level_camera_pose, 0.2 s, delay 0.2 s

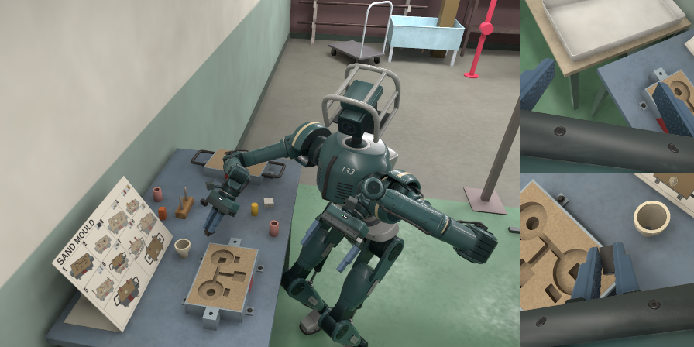R -169 929 1050, -48 73 -48, -70 1 71, 15. L 162 742 742, -61 57 -54, -67 0 75, 110. Base. Camera 1067, 0 56 83, 100 -1 0
R458732513452573452430501571015 L541686435439557446433500575110 B500500500

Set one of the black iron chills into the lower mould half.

R467733487469573440412501547007 L541686435439557446434500575110
